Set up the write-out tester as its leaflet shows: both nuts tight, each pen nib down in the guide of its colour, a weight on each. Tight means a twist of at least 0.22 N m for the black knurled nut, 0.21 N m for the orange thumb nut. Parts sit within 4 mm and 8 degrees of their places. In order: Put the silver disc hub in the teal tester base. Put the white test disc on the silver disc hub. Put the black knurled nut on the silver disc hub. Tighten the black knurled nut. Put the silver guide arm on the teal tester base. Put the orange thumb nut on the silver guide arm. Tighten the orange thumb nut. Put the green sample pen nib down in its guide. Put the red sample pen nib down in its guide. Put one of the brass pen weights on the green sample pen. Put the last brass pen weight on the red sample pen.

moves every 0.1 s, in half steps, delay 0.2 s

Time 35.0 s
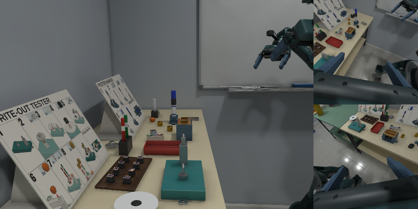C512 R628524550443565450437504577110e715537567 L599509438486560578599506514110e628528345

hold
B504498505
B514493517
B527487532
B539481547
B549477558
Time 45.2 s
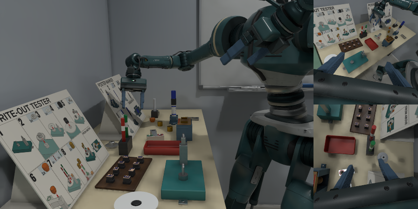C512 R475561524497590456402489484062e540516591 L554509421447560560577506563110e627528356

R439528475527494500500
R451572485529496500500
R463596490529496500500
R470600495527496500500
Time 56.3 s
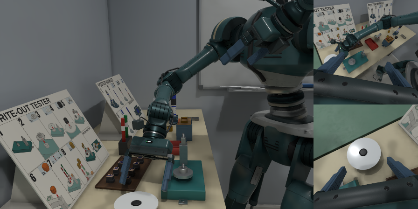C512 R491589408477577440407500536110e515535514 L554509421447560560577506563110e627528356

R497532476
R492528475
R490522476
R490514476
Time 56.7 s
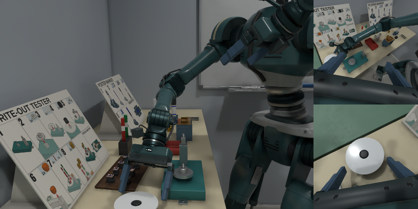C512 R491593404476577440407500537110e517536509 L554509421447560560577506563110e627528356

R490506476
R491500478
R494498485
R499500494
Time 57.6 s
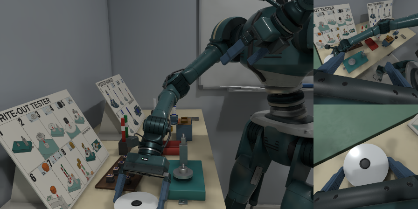C512 R488596397476577440407500537109e521535500 L554509421447560560577506563110e627528356

R500500500500500500490
R500486500500500500490
R500458500
R505436505500506500500
R513428513500518498500
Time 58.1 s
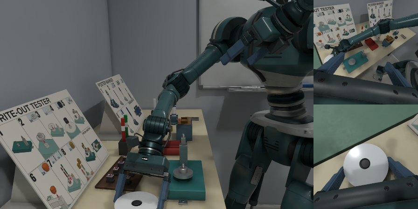C512 R488596397476577441407500537108e520535500 L554509421447560560577506563110e627528356

R523428519500528500500
R526428525500534500500
R530430530500538500500
R532432532500540500500
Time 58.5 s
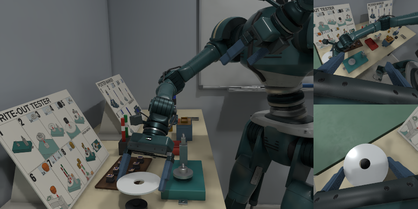C512 R491581399470577443412500547108e516532505 L554509421447560560577506563110e627528356

R539440536500540500500e499492496
R548454540500540500500e494480493
R554478545502540500500e491474490
R556506547502540500500e492478485
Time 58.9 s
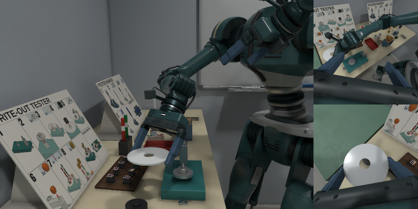C512 R498567406455576454428500570108e515531507 L554509421447560560577505563110e627528356

R554530545502540500500e499488480
R551548542502538500500e507494476
R548558538502538500500e512498471
R544562537502538500500e515502468
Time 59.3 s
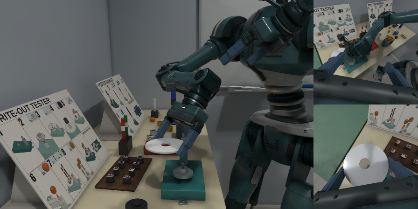C512 R509567416444576469452500588108e514527504 L554509421447560560577506563110e627528356

R536556533502534500500e516502470
R529546526500528500500e513500475
R518530516500518500500e508498482
hold
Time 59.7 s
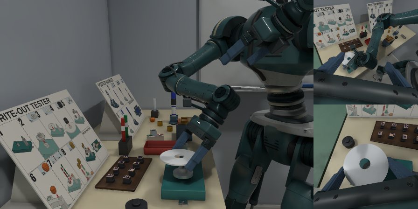C512 R518579424437577485477500597108e517527498 L554509421447560560577506563110e627528356

R502502501
hold
hold
hold
R500502498499500506500
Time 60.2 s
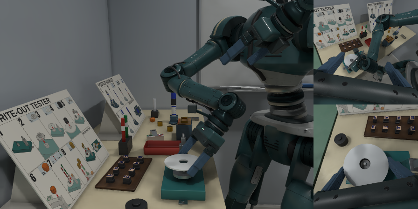C512 R520583426436577491485500599108e518527496 L554509421447560560577506563110e627528356

R500506498499500513500e505492485
R501510498498500517500
R500512498498500517500e508492480
R500512500498500511500e504490483
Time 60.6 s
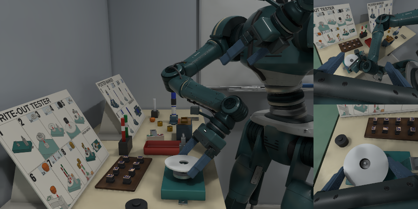C512 R520583426433574490485499599108e519527494 L554509421447560560577506563110e627528356

R498506500e499488488
R500506500e498488492
R500504498e498488492
R498502499e498486492
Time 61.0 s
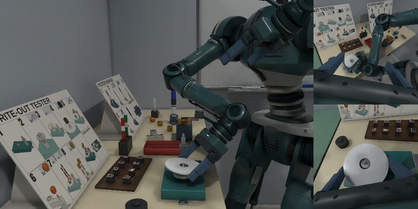C512 R520586426427568489485499599108e520525491 L554509421447560560577506563110e627528356

R494500499e497486495
R494502499501500494500e492482500
R498502499501500485500e489482505
R500504500502500481500
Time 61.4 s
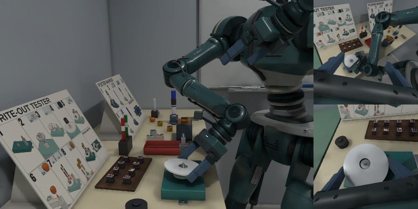C512 R520586426428568490485499599108e519522489 L554509421447560560577506563110e627528356

R500506500502500481500
R500510500
R500516500
R502520500
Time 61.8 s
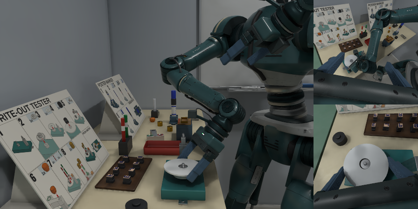C512 R520586426436576491485500599108e517519491 L554509421447560560577506563110e627528356

R502524500
R502524500501498494500
hold
hold
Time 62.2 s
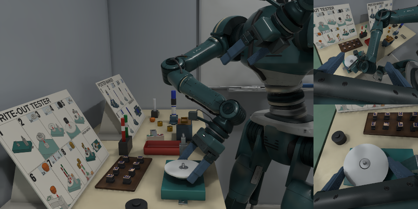C512 R520589426436577491485499599108e518520491 L554509421447560560577506563110e627528356

hold
hold
hold
R500500500500500500514
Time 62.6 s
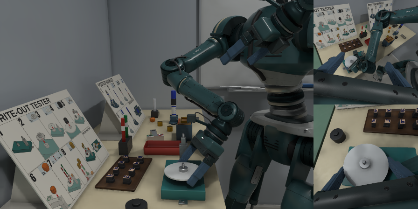C512 R520590426437577491485499599108e517521491 L554509421447560560577506563110e627528356

hold
R506500501
R526496504
R543486507e506486480
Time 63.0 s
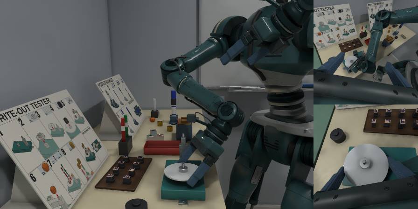C512 R520589426437577491485499599110e518521491 L554509421447560560577506563110e627528356

R547466508e500466475
R534448513501502496460e489460490
R500438525506502482460e468458528
R466432539510504473460
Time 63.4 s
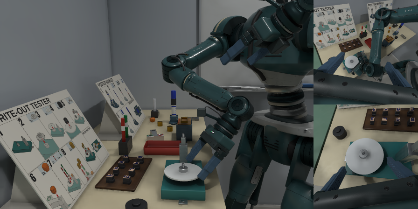C512 R528584427437577491484499599110e518518488 L554509421447560560577506563110e627528356

R446432550511504467460
R441436557510502463467
R441446565508496463500
R444456577506492464500
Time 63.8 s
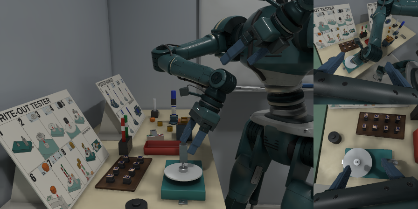C512 R523572435451587497487496599082e509508498 L554509421447560560577506563110e627528356

R452472585503486467500
R456484594501482467500
R463498599499478469500
R468506600497476470500
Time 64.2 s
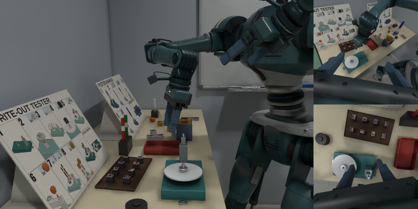C512 R511562450476597499480496598058e502502523 L554509421447560560577506563110e627528356

R473512603496474472500
R477518604494472475500
R481522605495472477500
R484524606495470479500
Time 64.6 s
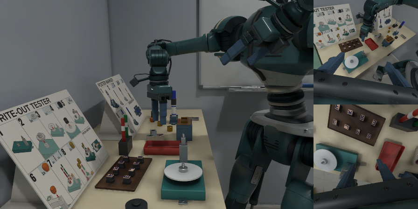C512 R503563475501600494461506592058e505502550 L554509421447560560577506563110e627528356

R489526603494468481500
R492530607494468483500e543492568
R494530606496468482500
R496530608496468484500
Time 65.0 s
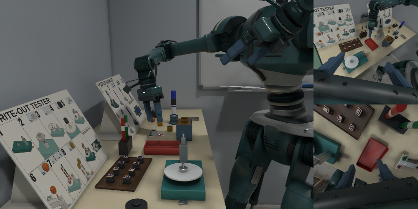C512 R500569497518598492443517581058e514503570 L554509421447560560577506563110e627528356

R502530606495466487500
R505530610495464489500
R509530609498464490500
R513530608498464492500
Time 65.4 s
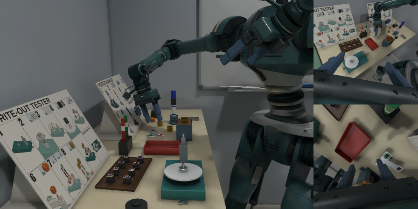C512 R499574517529595494430526567058e523501582 L554509421447560560577506563110e627528356

R517528607499464496500
R523528608498466500500
R531526606499466504500
R538524602499466506500
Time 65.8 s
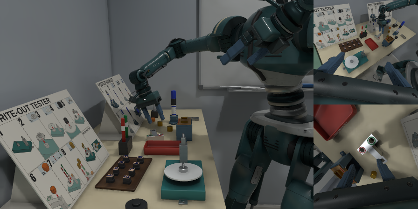C512 R502581541536593500417532546058e531499590 L554509421447560560577506563110e627528356

R545520598498466511500
R554518592497470515500
R560516583496476519500
R561512570494480520500e589456529
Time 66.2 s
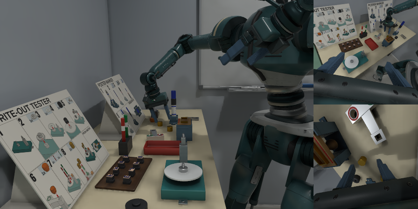C512 R511586565529595508406527520058e544494598 L554509421447560560577505563110e627528356

R559510558494484518500e585460521
R554510547492488518500
R555510541492490518500
R554508537493490516500
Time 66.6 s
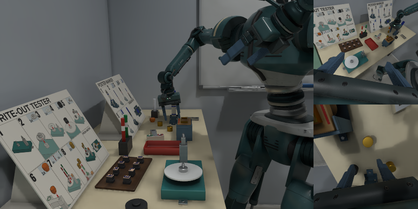C512 R524589579514599506401513506058e562485604 L554509421447560560577506563110e627528356

R549506534493492514500
R539506528494494512500e549480499
R522504513e527490500
R507500503499500502500
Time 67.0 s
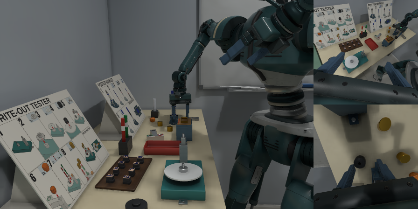C512 R535591587502600501400502499058e575477605 L554509421447560560577506563110e627528356

R498500500
hold
R502506500
R511520493
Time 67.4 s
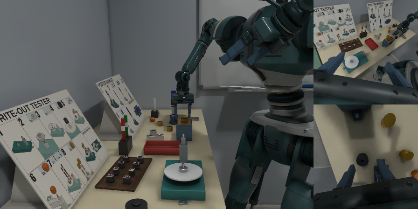C512 R536591588500600500400500498058e578475605 L554509421447560560577506563110e627528356

R515534492
R509540494
R503536497
R500520500
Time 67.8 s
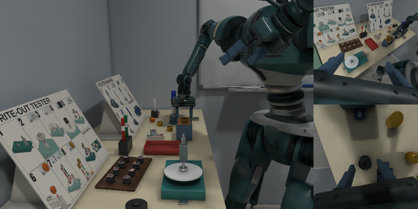C512 R538595587500600500400500498058e576477605 L554509421447560560577506563110e627528356

hold
hold
R502500500
R502500500500498498460
R502500500500498498460
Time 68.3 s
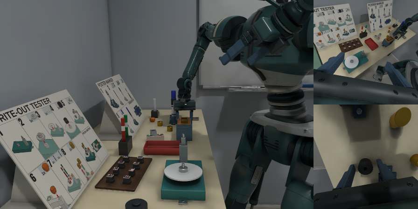C512 R538599587500600500400500498058e572480605 L554509421447560560577506563110e627528356

R500500500500500500460
R502500500500502500460
R500500500500500500464
hold
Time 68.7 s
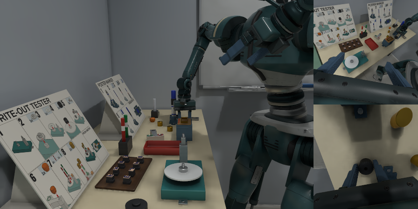C512 R539600587500600500400500497035e572480605 L554509421447560560577506563110e627528356

R500496500
R500472500
R497450497502500500500e538476497
R479448480508498492500e512492499
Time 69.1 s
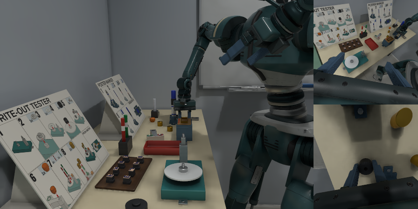C512 R539600587500600500400500497035e572480605 L554509421447560560577506563110e627528356

R456460459513496485500
R436474445517494477500
R428482437521492475500
R428482430523490476500
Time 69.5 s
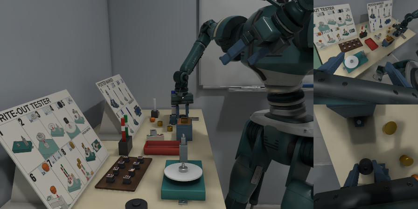C512 R534589583506600505400506496035e573478605 L554509421447560560577506563110e627527356

R431482426522488479500
R438482420521484483500
R446484416517480486500
R456486410513476493500
